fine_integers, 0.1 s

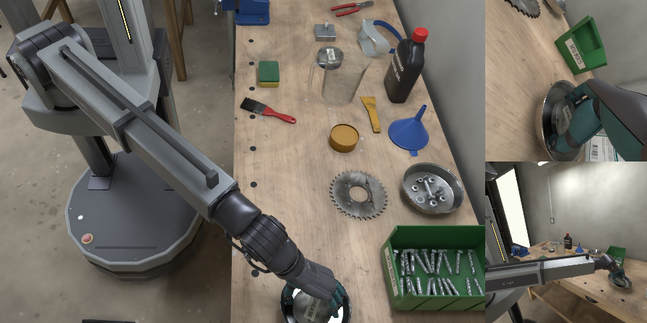R 608 633 34, 35 -1 -94, 2 100 0, 75, tips 15 4 122, 21 92 122, 5 95 123, -12 89 120, -28 90 104. Camera 822 485 869, -57 0 -82, 0 100 0
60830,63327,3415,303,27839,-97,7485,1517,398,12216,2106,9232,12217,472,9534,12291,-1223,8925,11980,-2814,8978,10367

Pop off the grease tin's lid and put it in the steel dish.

60862,63322,2866,302,27833,-95,6012,1473,1838,12139,2029,8896,12317,556,8423,12287,-1224,8946,11982,-2819,9035,10381
